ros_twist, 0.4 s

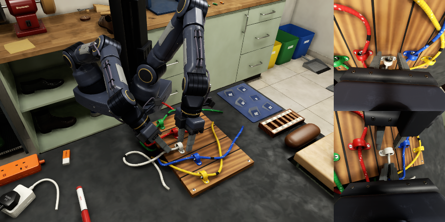R 425 415 899, -6 65 -76, 65 60 46, 6. L 380 466 896, 23 -5 -97, 63 77 11, 44. Camera 979 638 1558, -72 -28 -64, -36 93 -1

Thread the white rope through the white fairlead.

right_twist: {linear: {x: -0.030, y: 0.025, z: 0.007}, angular: {x: 0.00, y: 0.00, z: 0.00}}
right_gripper: {position: 0.000}
left_twist: {linear: {x: 0.000, y: 0.000, z: 0.000}, angular: {x: 0.00, y: 0.00, z: 0.00}}
left_gripper: {position: 0.044}
